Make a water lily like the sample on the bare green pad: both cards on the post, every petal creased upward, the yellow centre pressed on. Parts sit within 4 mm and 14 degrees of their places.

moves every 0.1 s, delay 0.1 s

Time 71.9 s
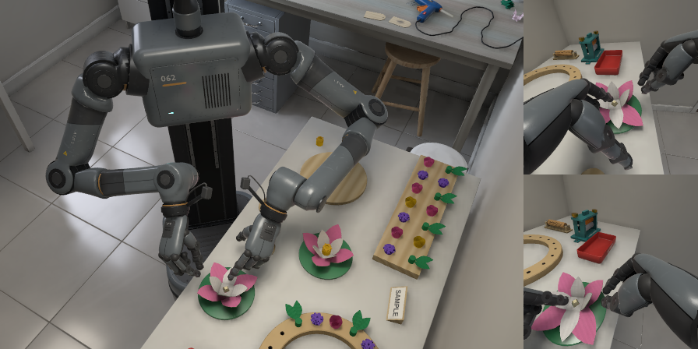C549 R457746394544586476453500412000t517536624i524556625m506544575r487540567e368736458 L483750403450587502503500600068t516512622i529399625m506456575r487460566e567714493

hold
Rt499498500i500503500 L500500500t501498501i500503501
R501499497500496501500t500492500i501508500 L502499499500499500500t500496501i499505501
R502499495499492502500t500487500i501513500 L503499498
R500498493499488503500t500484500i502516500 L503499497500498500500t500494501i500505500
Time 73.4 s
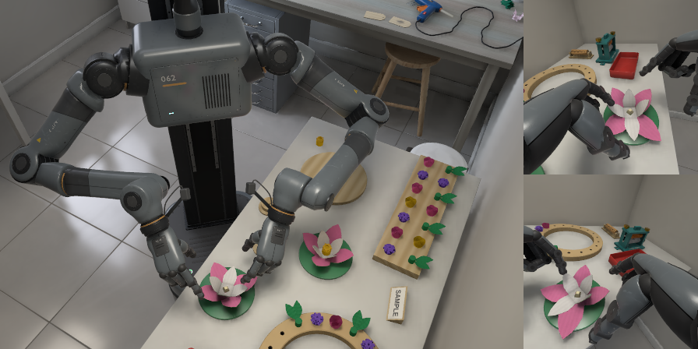C549 R457743389537593502523493403071t517487622i529604624m506544575r487540567e352717451 L490746396450587495489500599048t517500624i527414625m506456575r487460566e568713492

R499498496499483503500 L506497492500496500500t500497500i500504500
R500498496499483503500 L506498491500495500500t500497500i500504500
R500498496499483504500 L506499491500495500500t500497500i500504500
R500499496499483504500 L506499491499495499500t500497500i500505500
R500499496499483504500 L505499491499495500500t500497500i500505500
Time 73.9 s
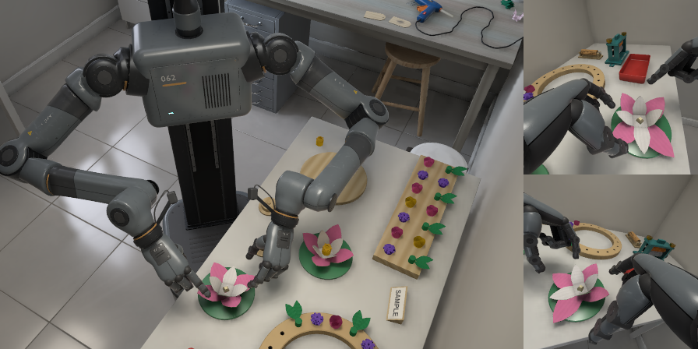C549 R456743387528595511554494416071t517487622i529604624m506544575r487540567e350708446 L493745391451587490481500598040t517495624i527420625m506456575r487460566e567713490

R501499496499483504500 L504500491500496500500t500497500i500505500
R501499496499483504500 L504500491500496500500i500506500
R501500497499483504500 L504501491500495500500t499497500i499506500
R501500497499483504500 L503501491500495500500t499497500i499506500
R502500497499483504500 L502501492500496500500t500497500i500506500e495505495
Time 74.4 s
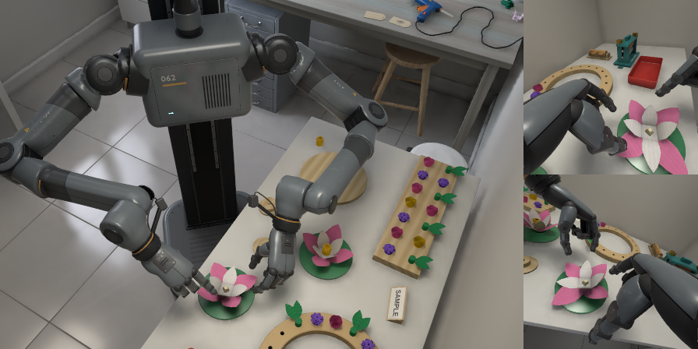C549 R456743385516597517578498438071t517487622i529604624m506544575r487540567e353702439 L495745386452586486472500596032t517491624i526429625m506456575r487460566e565714488

R502500497499483504500 L502501492500496499500t500496500i499506500
R502500497499483504500 L503501492500496499500t500495500i499506500
R502501497499483504500 L502501493500497500500t500495500i499506500
R503501498499482503500 L501501494500497500500t500494500i499506500
R503501497499482503500 L501501495500497500500t500494500i499507500
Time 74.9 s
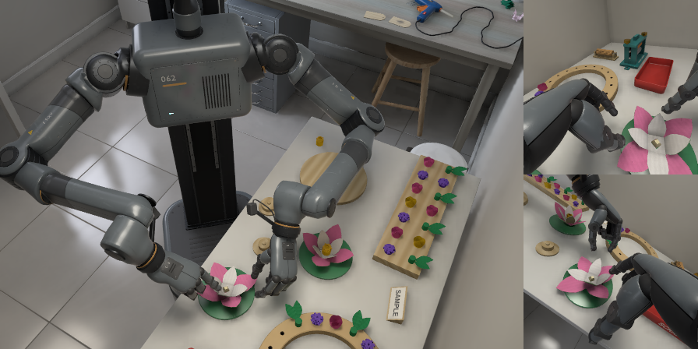C549 R457743384504598518594502467071t517487622i529604624m506544575r487540567e359700433 L497746382453587483466500594021t517484624i525438625m506456575r487460566e563715485

R503501497498483504500 L502501496500498500500t500494500
R503502497498483504500 L502501496500498500500t500494500
R503501497499483504500 L501500496t500494500
R503501498499483504500 L500500497499499500500t500493500
R503502498499484504500 L500500499t500493500
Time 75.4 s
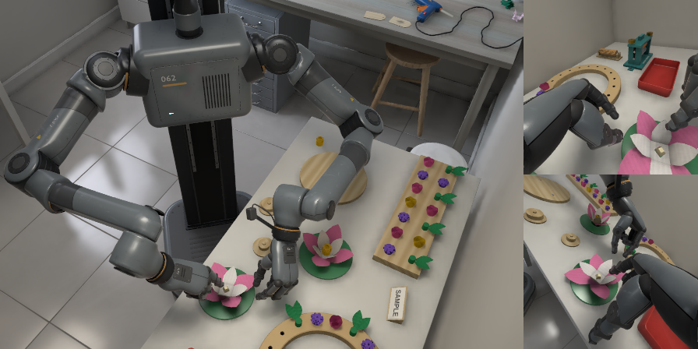C549 R458744382491599515600509499071t517487622i529604624m506544575r487540567e369699427 L497747379454587481463500593009t517475624i524443625m506456575r487460566e563715484

R503502498499485504500 Lt500493500
R502500498499487503500 Lt500494500
R501500499499491502500 Lt500494500
R501500500499495501500 Lt500497499i500502499
R500500500 Lt500496500i500500499
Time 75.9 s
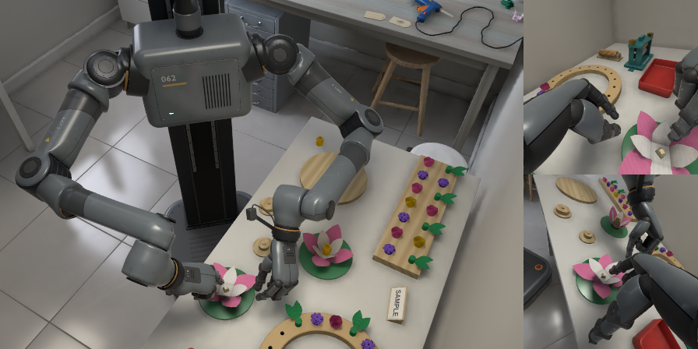C549 R459745381484598511597514520071t517487622i529604624m506544575r487540567e375698424 L497747379454587481463500593000t517466624i524444625m506456575r487460566e563716484

hold
Lt500498500
hold
hold
hold
hold
R500500500
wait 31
R500511499501497501500 L498507502501498500500
R500521498501494501500e509504498 L495514505501496500500
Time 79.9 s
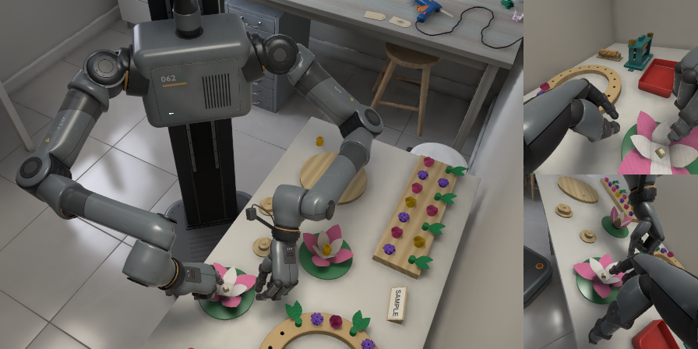C549 R459745381484598510597514520071t517487622i529604624m506544575r487540567e376698424 L497747379454587481462500593000t517463624i524444624m506456575r487460566e562716484

R501526499500495500500e507507500 L494517506500495500500
R500524499e503508502 L494516506500495500500
R500519501 L491509508
R500512501 L487500510500499500500
R500506501 L482492510
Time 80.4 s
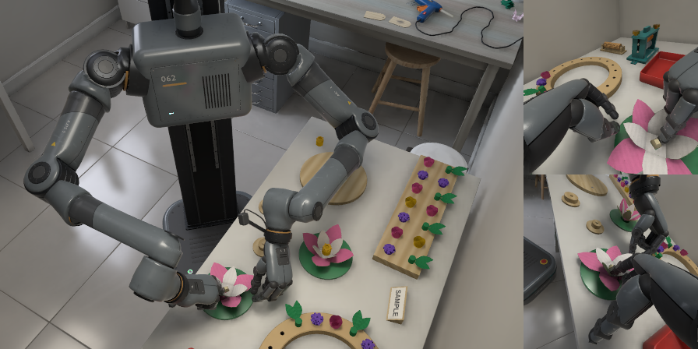C549 R459757380483598510596514526071t517487622i529604624m506544575r487540567e378701424 L493754383455587478456500590000t517463624i524443624m506456575r487460566e560720485

L477487508
R499505500 L474490505e488506489
L474496504
L483500503
L493501501
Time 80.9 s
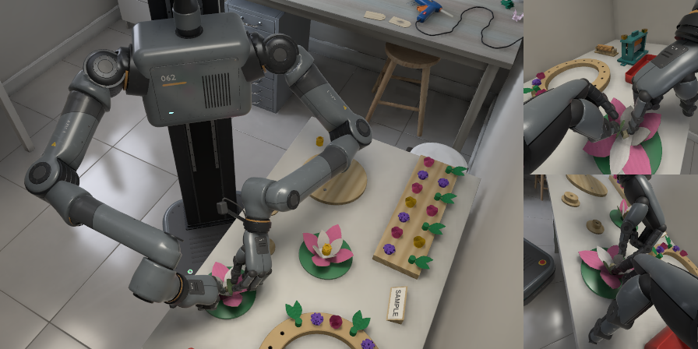C549 R459757380485598510596512526072t517487622i529606623m506544575r487540567e378702424 L480749387455587478456500590000t517463624i524443624m506456575r487460566e555722481

hold
hold
hold
L501501499t500501500
Ri500498500 L510501498502497501500
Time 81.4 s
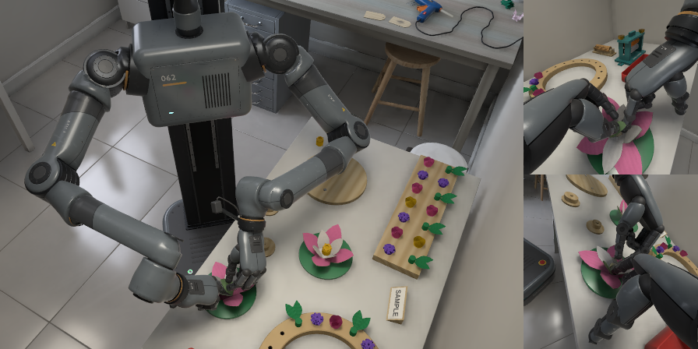C549 R459757380485598510596512526072t517487622i529606623m506544575r487540567e378702424 L480750387455587478456500590000t517463623i524443624m506456575r487460566e555722481

L520501497503495502500
L530501496504493502500
L535502498505491503500
L528506511506488504500e509502518
L519511525508486505500
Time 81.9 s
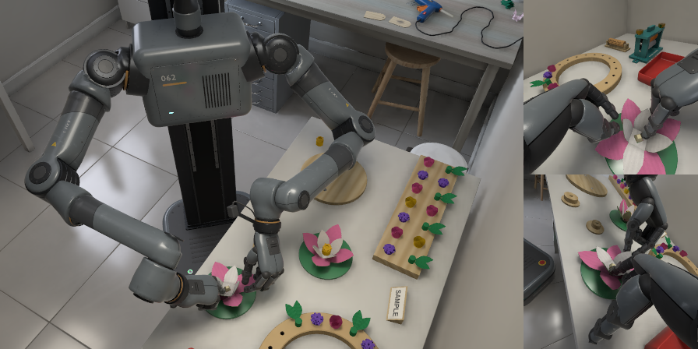C549 R459757380485598510596512526071t517487622i529604624m506544575r487540567e378702424 L493750387454586478445491583000t517464623i524443624m506456575r487460566e560721487

L514511528507486505500
L511509523506488504500
L506506513504494502500
Ri500502499
hold
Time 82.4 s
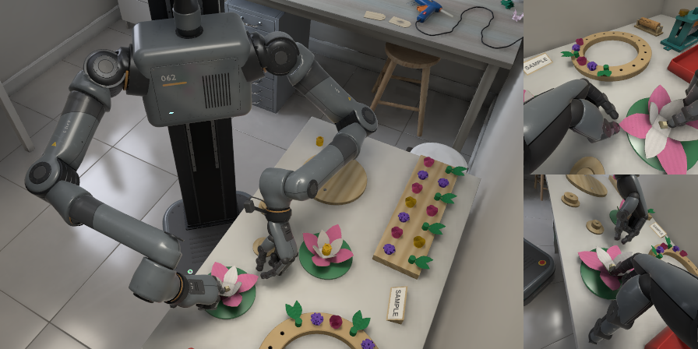C549 R459757380485598510596512526070t517487622i529604624m506544575r487540567e378702424 L499755398452585478431479570000t517464623i524443624m506456575r487460566e562722494

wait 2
Ri500502499
hold
Ri500503498
hold
Ri500503498
Ri500503498
Ri500503498
Ri500504498
hold
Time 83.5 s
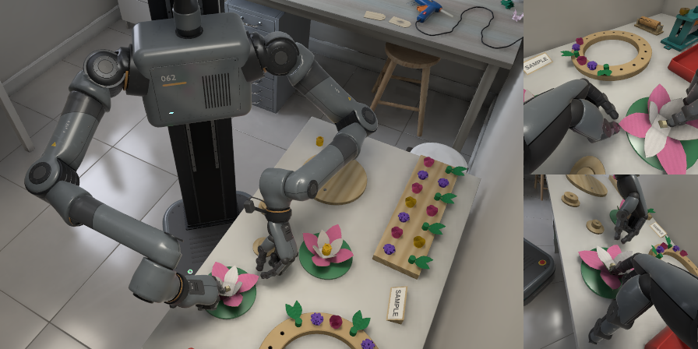C549 R459757380484598510596512526072t517487622i529607623m506544575r487540567e378702424 L499755398452585478431479570000t517464623i524443624m506456575r487460566e562722494

hold
Ri500503498
Ri500503498
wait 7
Ri500501499
Ri500501499
Ri500501499
Ri500501499
hold
Ri500500499
Ri500500499
Ri500500499
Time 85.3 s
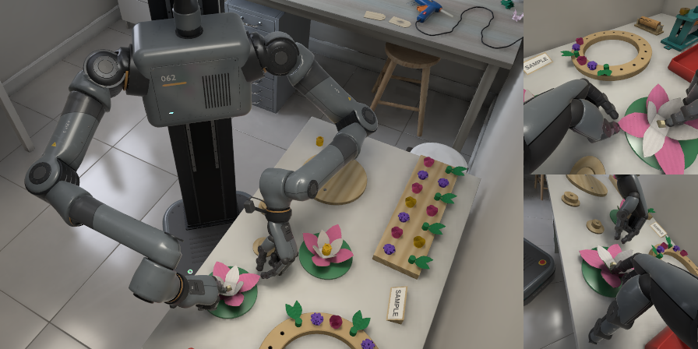C549 R459757380484598510596512526073t517487622i529608623m506544575r487540567e378702424 L499755398452585478431479570000t517464623i524443624m506456575r487460566e562722494

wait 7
Ri500501499
hold
hold
Ri500501499
Ri500501499
Ri500501499
Ri500501499
Ri500501499
Ri500501499
Ri500501499
Ri500501499
Ri500501499
Ri500501499
Ri500501499
Ri500501499
Ri500501499
Ri500501499 L501506500
Ri500501499 L503518501
Ri500501499 L501521501
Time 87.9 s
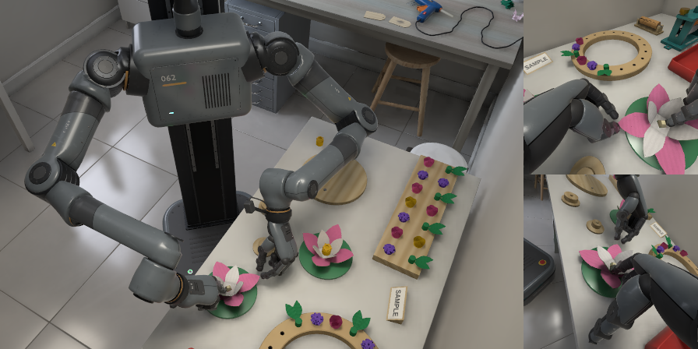C549 R459757380484598510596512526072t517487622i529607623m506544575r487540567e378702424 L499757398452585478431479570000t517464623i524443624m506456575r487460566e562723495

Ri500501499 L492511501
Ri500501499 L487496499e492506494
L490483497
L491477494
L487477488
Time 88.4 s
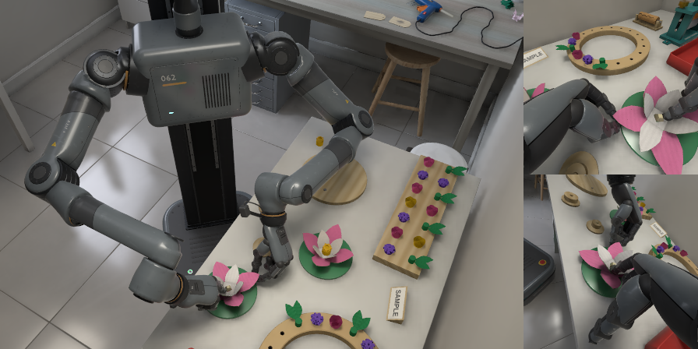C549 R459757380484598510596512526072t517487622i529607623m506544575r487540567e378702424 L495756398452585478431479570000t517464623i524443624m506456575r487460566e560724492

L482483485
L479490486t501496499i500502499
L481495490t501491497i499508497m500500497r500500498
Ri500502498 L489498494t502486495i499512495r500500497
L500500499500497500500t502487495i499512495m500500497r500500497
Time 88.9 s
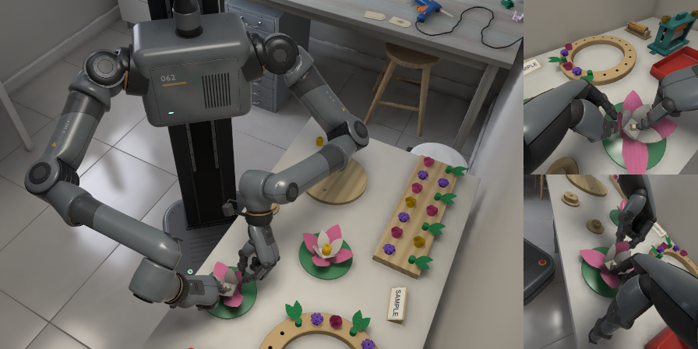C549 R459757380484598510596512526072t517487622i529607623m506544575r487540567e378702424 L486749392452585478431479570000t517459622i524447623m506456573r487460565e554724481

L510503506500494500500m500500497r500500497e502504509
L519506512500490500500m500500497r500500497e507505517
L526507516500487500500t501506502i501494502m500500504r500500504e510503521
L519507517500485500500t501503501i500497501m500500503r500500503e508500514
L496506517500484500500m500500501r500500501e500497495
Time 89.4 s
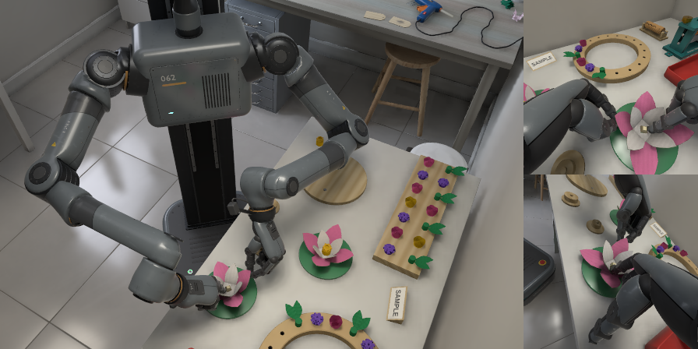C549 R459757380484598510596512526072t517487622i529607623m506544575r487540567e378702424 L494752397456585470420479557000t517459622i524446623m506456572r487460564e557725488

Ri500502498 L478505518501483500500t501496499i500504499m500500497r500499498e492496479
Ri500503498 L472503518501483499500t501490497i499509496m500500497r500500497e486495471
L473502517500484499500t501490497i499510496m500500497r500500497e483496471
L477503515500486500500t500505502i501496502m500500505r500501504e482497474
L483502508501489500500t500507502e484496477
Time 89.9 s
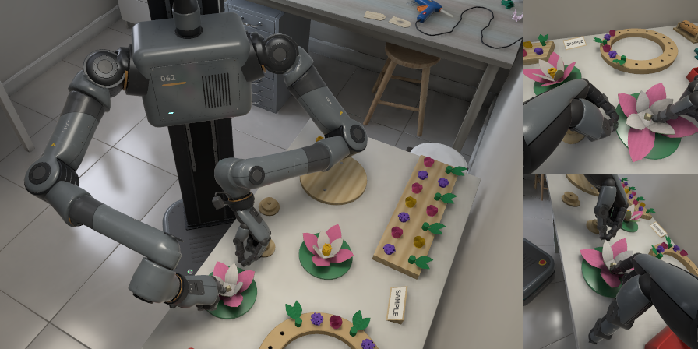C549 R459757380484598510596512526073t517487622i529608623m506544575r487540567e378702424 L483754406468585458407479530000t516458622i524448623m506456569r487459562e550723475

L490500495r500500504e490490479
L494496483t500502500e496483479
L495490476e497476475
L495489473e496472474
L495494471e494472476
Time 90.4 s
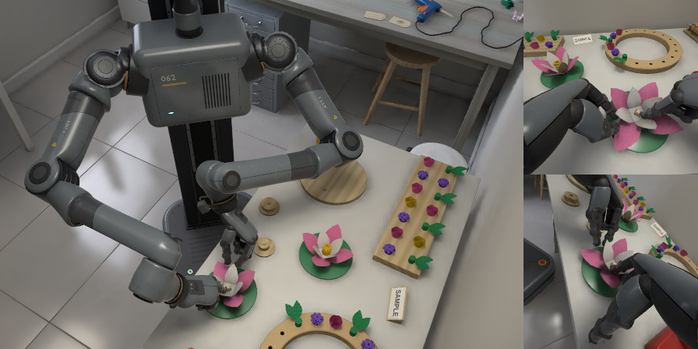C549 R459757380484598510596513526072t517487622i529608623m506544575r487540567e378702424 L478751400471585456405479523000t517463623i524444625m506456575r487460567e547713462

L496499475500500500500e495477482
Ri500502499 L499500486e497485490
L500500495e500492496
hold
hold
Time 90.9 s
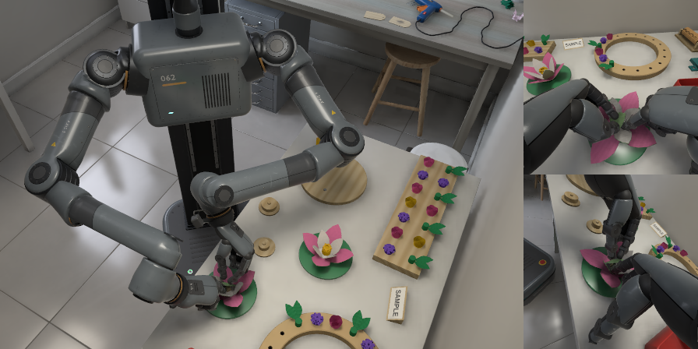C549 R459757380484598510596513526072t517487622i529608623m506544575r487540567e378702424 L477750391471585456405479523000t517463623i524444625m506456575r487460567e545705457

hold
L502501504500499501500
Ri500501499 L505501513499497502500e508494502
R499499500i500501499 L509501522499494503500e513487503
R499490500i500501499 L512501529499491504500e516483504
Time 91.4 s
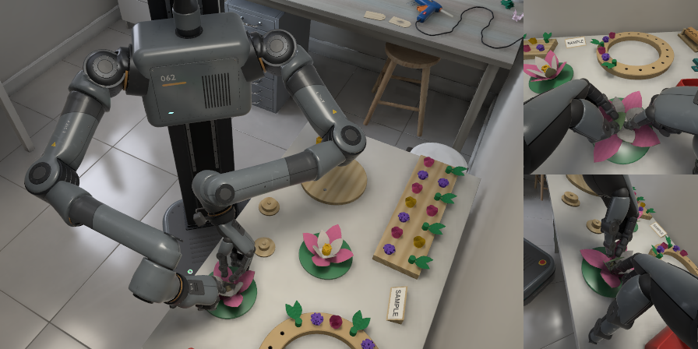C549 R459757380484598510596512526072t517487622i529607623m506544575r487540567e378702424 L478750395470584454405477520000t517463623i524444625m506456575r487460567e549703458

R502485500497498503500 L505503531498490505500e509486501
R507487500493494504500i500501499 L487505524498489505500e491491489
R510492499489490504500i500501500 L472507517498489506500e475497481
R511494499487488505500i500501500 L467508514498489506500e469497479
R511495499487488505500 L470508513499489505500e470496481
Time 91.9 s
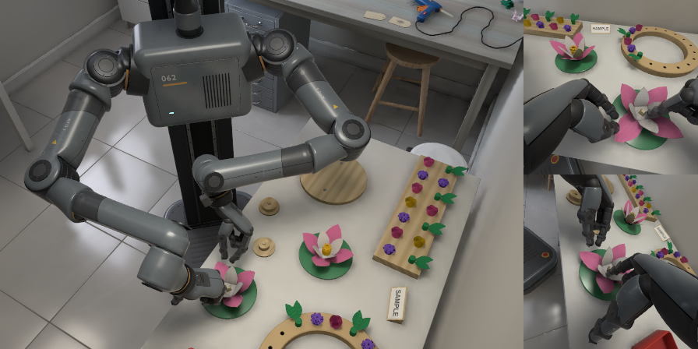C549 R462752379478598496591522534071t517487622i529604624m506544575r487540567e381698422 L473753408472579445405468502000t517463623i524444625m506456575r487460567e543698452

R512495499486488505500 L477506511499491504500e475495485
R512495500486489505500 L485504507499495503500e484497491
R512494500488489504500 L493502503e493498496
R508499500491491503500
R504506499495496502500 L500500500500500500500
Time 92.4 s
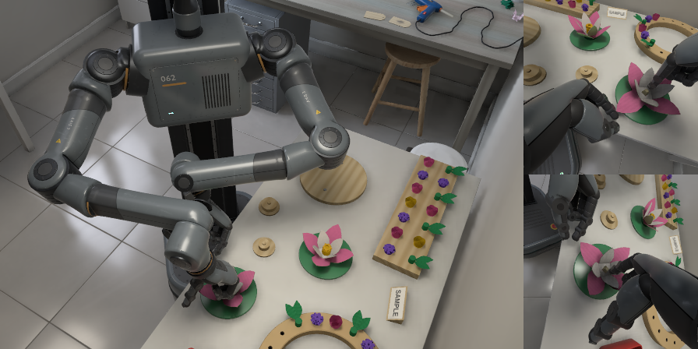C549 R468749378474591468580539546071t517487622i529605624m506544575r487540567e385695420 L464755411474576440408463492000t517463623i524444625m506456575r487460567e535697448

R500512500
R499511500
R500508500
hold
R500507500i500502499
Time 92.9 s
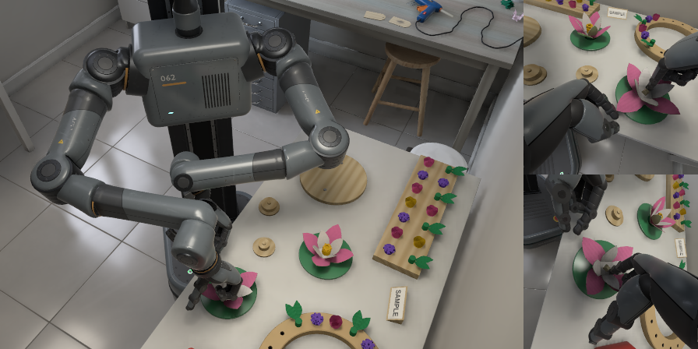C549 R468752378475590465579540546070t517487622i529603624m506544575r487540567e385696421 L464755412474576440408463492000t517463623i524444625m506456575r487460567e535697448

Ri500503499
hold
Ri500505498
Ri500505498
Ri500506498
hold
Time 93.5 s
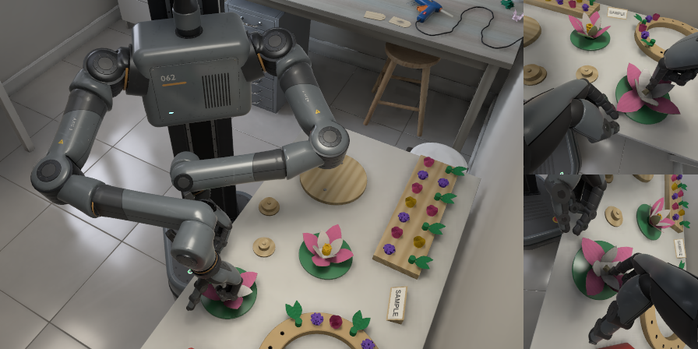C549 R469752378475591466579539546070t517487622i529602625m506544575r487540567e385696421 L464755412474576440408463492000t517463623i524444625m506456575r487460567e535697448

Ri501507497
Ri501507497
hold
Ri501508497
hold
hold
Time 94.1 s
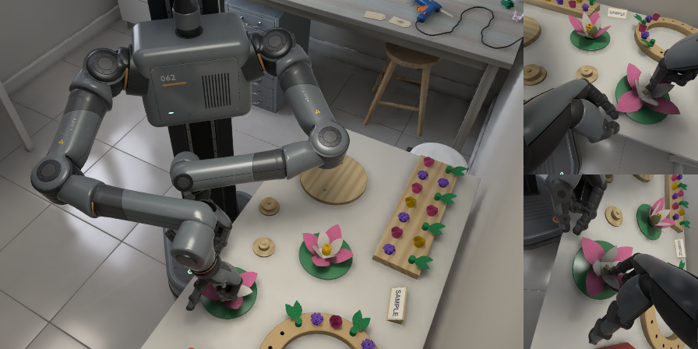C549 R468752378475591466579539546070t517487622i529604624m506544575r487540567e385696421 L464755412474576440408463492000t517463623i524444625m506456575r487460567e535697448

Ri501508497
R500507500
Ri501508497
hold
hold
Ri501508497
hold
hold
Ri501508497
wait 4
Ri501508496
hold
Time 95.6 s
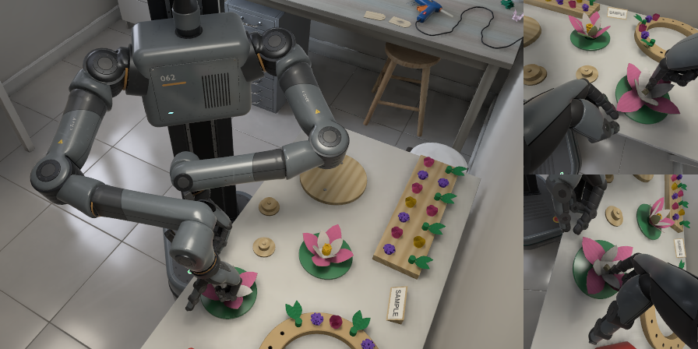C549 R468752378475591466579539546071t517487622i529605624m506544575r487540567e385696421 L464755412474576440408463492000t517463623i524444625m506456575r487460567e535697448

hold
hold
hold
Ri501507497
hold
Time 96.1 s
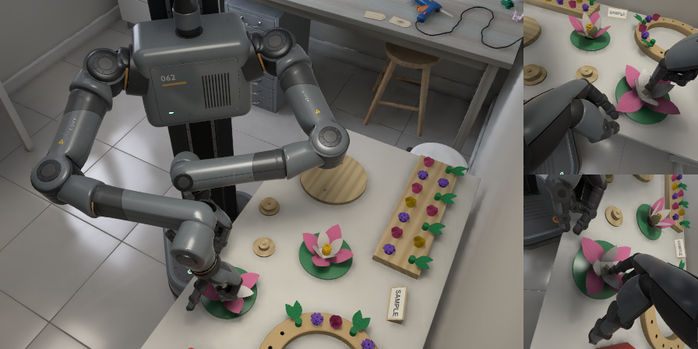C549 R468752378475591466579539546072t517487622i529606623m506544575r487540567e385696421 L464755412474576440408463492000t517463623i524444625m506456575r487460567e535697448

Ri501506497
hold
Ri500504498
hold
Ri500504498
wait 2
Ri500504498
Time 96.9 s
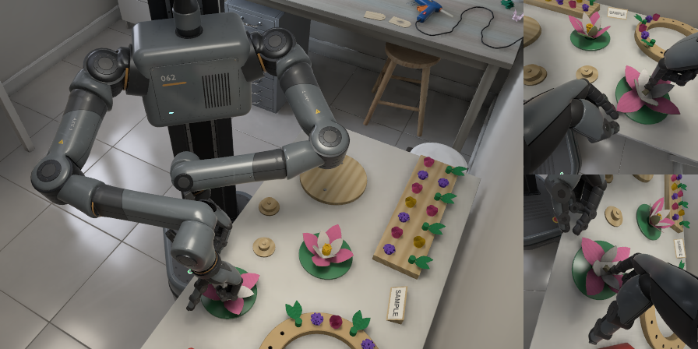C549 R469752378475591466579539546072t517487622i529606623m506544575r487540567e385697421 L464755412474576440408463492000t517463623i524444625m506456575r487460567e535697448

hold
Ri500503499
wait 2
Ri500502499
hold
Ri500501499
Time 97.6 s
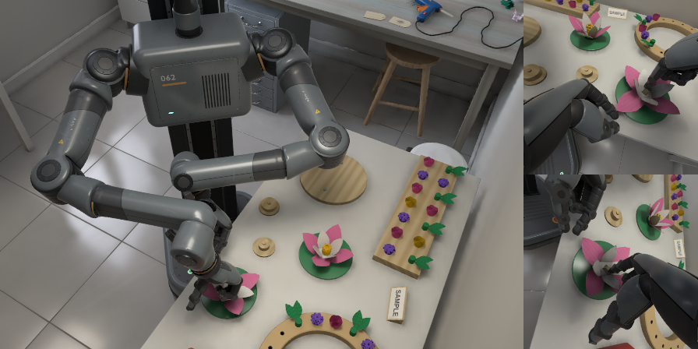C549 R469752378476591466580539546072t517487622i529607623m506544575r487540567e385696421 L464755412474576440408463492000t517463623i524444625m506456575r487460567e535697448

hold
Ri500500501
hold
Ri500499501
Ri500499501
Ri500499501
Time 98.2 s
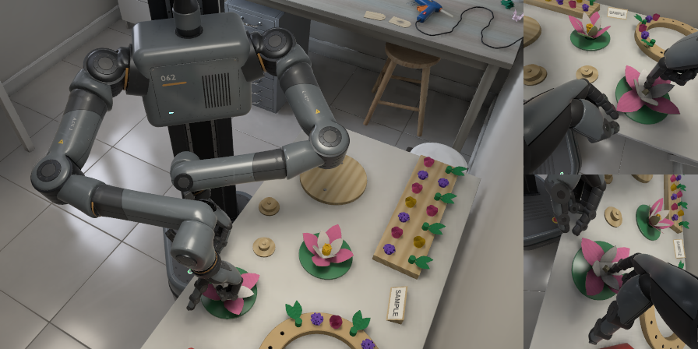C549 R469752378476591466580539547072t517487622i529607623m506544575r487540567e385697421 L464755412474576440408463492000t517463623i524444625m506456575r487460567e535697448

hold
Ri500499500
Ri500499500
hold
hold
hold
